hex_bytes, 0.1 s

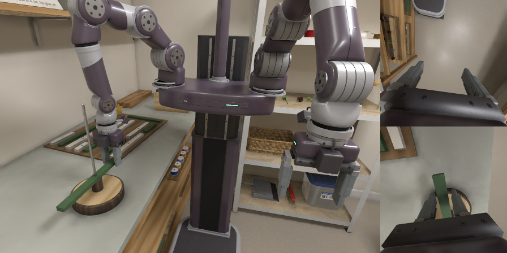R -277 440 693, 0 100 1, 97 0 -26, 38. L 247 292 353, 0 100 0, 98 0 -22, 94. Base. Camera 531, 1 39 92, 100 -2 0

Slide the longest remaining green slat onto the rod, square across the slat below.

84B7F677380080080098F800800800800800800000800800800
